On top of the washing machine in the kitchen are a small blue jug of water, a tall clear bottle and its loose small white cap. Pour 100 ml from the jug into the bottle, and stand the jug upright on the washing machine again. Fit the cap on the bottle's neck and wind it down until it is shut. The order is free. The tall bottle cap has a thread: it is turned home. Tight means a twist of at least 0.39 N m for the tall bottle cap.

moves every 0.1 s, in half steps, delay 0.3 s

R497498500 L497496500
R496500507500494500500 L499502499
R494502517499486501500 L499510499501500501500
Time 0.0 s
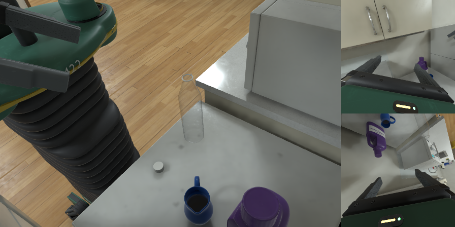C545 R462546328586550511486503599110e360481377 L514543444551507414420541456110e434483469

R492506534497470503500 L500524494501500504500
R490512552496454504500 L503538492503502506500
R487516569496438507500 L506552489504502510500
R483520585493426510500 L508562486506502511500
R479524589493418510500 L507570484507502513500
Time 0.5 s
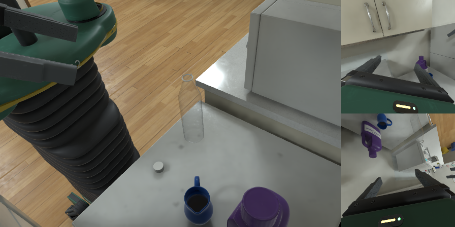C545 R461548333583551524470504595110e362481376 L514547443551508414420540456110e436484470

R475526588492416508500 L507572484507502513500
R470532575493416507500 L504572484507502513500
R468536558492414506500 L501574484506502511500
R466544537490414504500 L499576482507500513500
R465550518489416503500 L499578479507500513500
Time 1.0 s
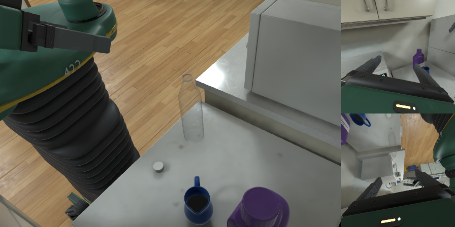C545 R457554355546560565416505555110e375483365 L517565439548518414415534460110e445487476

R463558500489416500500 L496578476509502511500
R462562484489416497500 L491578475509502511500
R466566475489418497500 L489578475507500513500
R472568472489418497460 L487578476507500513490
R483572466489416494460 L486578475509500511500
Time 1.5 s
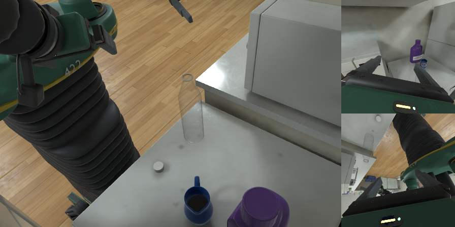C545 R449568361488568572402504480110e395491354 L517587433544527414411527463110e457495483

R497576460489416492460 L483576475509500511500e542544514
R514580455490416490460 L479576473507500513500
R528584452494416489473 L475574472507500513500
R538588450496416487500 L473572470509500511500
R547590448494416486500 L472570469509500511500
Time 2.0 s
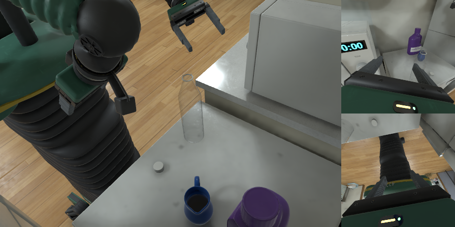C545 R445587352447575540443503418070e412504351 L514608426540537416409519464100e469505487

R554590452496416484500 L469570469507500510500
R561588462499416484500 L466568472507500510500
R568586477501416484500 L466562475509500511500
R575584490503416486500 L465560476509500511500
R581582504504416487500 L463556475509498511500
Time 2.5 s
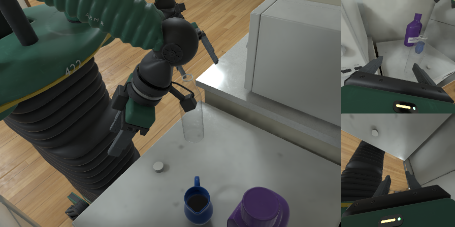C545 R457611339442581494516504401050e426518355 L508628419536545419407512465100e480519488

R586580518507416487500 L462554476509498511500
R591578528510416487500 L459550476509498511500
R593578531511416489500 L459550476507500510500
R585572531510422490500 L462546479507500510500
R575562530508432489500 L467538482507500507500
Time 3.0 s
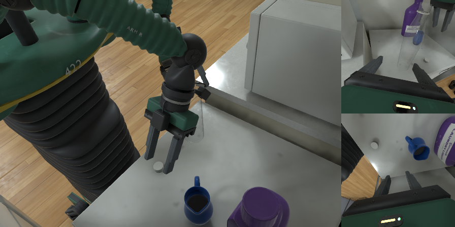C545 R478633339468587463580504440050e434529362 L499645412532554422406505465100e489531484

R552542515507452490500 L477526486506500506500
R525522497504474493500 L486512492
R507508490 L494500494
R500500492
R499498496
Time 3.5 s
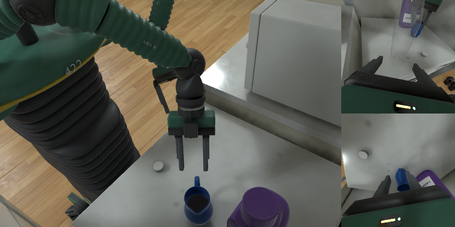C545 R497650345496591459600501493050e438538366 L491655408528560425406500465100e494542479

hold
R497498500500500500500 L497498500
hold
hold
hold
hold
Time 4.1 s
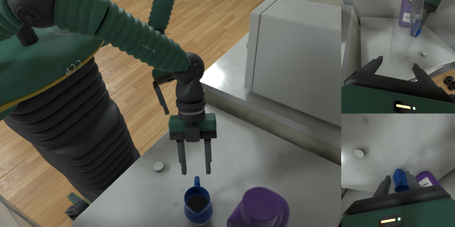C545 R498651343498591459600500495050e438539365 L491655407528560425406500465100e494542478

R494494500 L497494500
R493492499 L496494499
hold
L496496499
R497498500
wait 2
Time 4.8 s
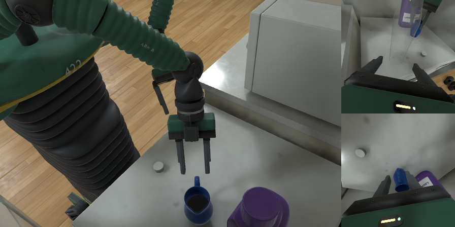C545 R497650343498591459600500495050e438538365 L491655407528560425406500465100e494542478

R497502500 L500500494
R499508499 L504504487
R500520497 L510510473500498500500
R500532497 L517516460
R499542493 L523520452
R500546489 L524520445
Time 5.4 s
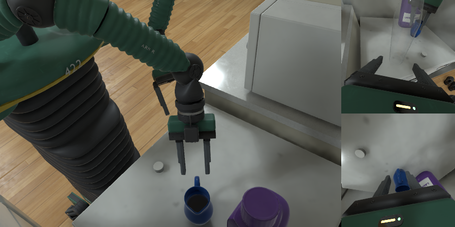C545 R497651343498591459600500495050e438539365 L491656406528560425406500465100e495542477

R500540486 L520516449
R497532486 L515510456501500501460
R496520490 L510506470500500500460
R496512493 L504502482500500500460
R497504497 L500498492500500500460
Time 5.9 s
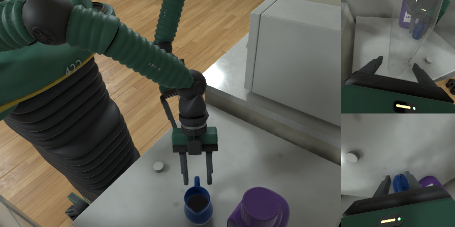C545 R498662341497591459600501495050e440549365 L497661394528560425407500464100e498548468

L499496496501500499460
L497496500501500499490
R496496499500500500460 L497498500500500500490
R496496499500500500460 L497498500500498500490
R497496500500500500460 L497496500500500500490
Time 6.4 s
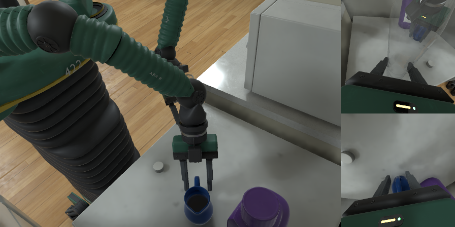C545 R498666339498591459600500495050e440552364 L499663389528561426407500464064e498549464

R497498500500500500471 L497496500500500500500
R497498500
hold
hold
hold
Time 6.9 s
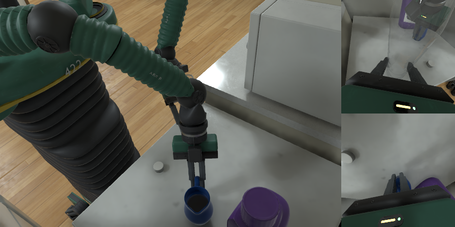C545 R498666339498591459600500495012e440552364 L499663389528561426407500464063e498549464

Re499506493
Re497510480
Re496514470
Re493514467
R496492499e496510473
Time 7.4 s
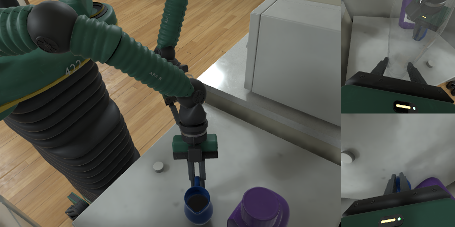C545 R498666339498591459600500495012e440552364 L499663389528561426407500464063e498549464

R496482499e494494483
R497466497e496482490
R496448499499504499500e494468494
R492440497499514499500e496470496
R486450497500530497500
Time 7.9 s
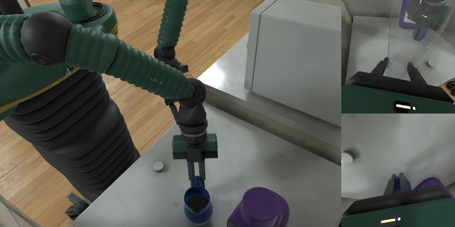C545 R498665339498591460600500495012e439553357 L499663389528561426407500464063e498549464

R482464493500542497500
R479474490501548499500
R479478490501550499500
R477478492500550497500
R477476492500550497500
